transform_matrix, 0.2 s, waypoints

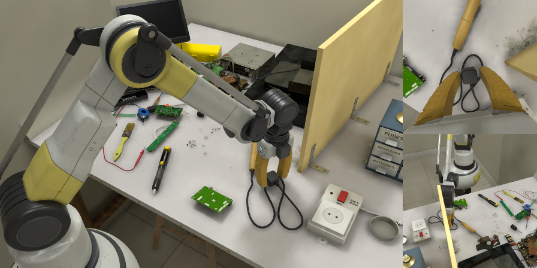R 203 -566 778, 0 -1 -100, 26 -96 1, 48. Camera -512 -256 1635, 74 -12 -66, -20 -98 -4
matrix: 0.965 0.263 -0.002 0.203 0.263 -0.965 -0.010 -0.566 -0.004 0.009 -1.000 0.778; gripper: 0.048

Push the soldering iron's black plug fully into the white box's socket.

matrix: 0.968 0.252 -0.001 0.203 0.252 -0.968 -0.002 -0.566 -0.002 0.001 -1.000 0.778; gripper: 0.007
